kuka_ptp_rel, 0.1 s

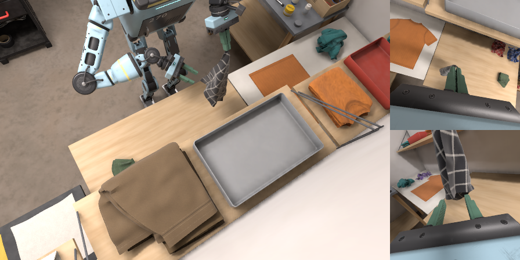R joints 68 47 -74 142 -6 -54 63, 425 -40 965, 73 63 -27, 65 -76 0, 45. L joints 154 17 -92 99 93 -91 87, 497 32 1224, 57 5 -82, 10 -100 1, 1. Torso joints 421. Base. Camera 926 -465 1988, -25 27 -93, 52 85 10

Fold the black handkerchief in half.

R: PTP_REL {A1 0.20, A2 -0.86, A3 -0.01, A4 -0.96, A5 0.15, A6 0.11, A7 -0.18}
R: GRIP(43.7)
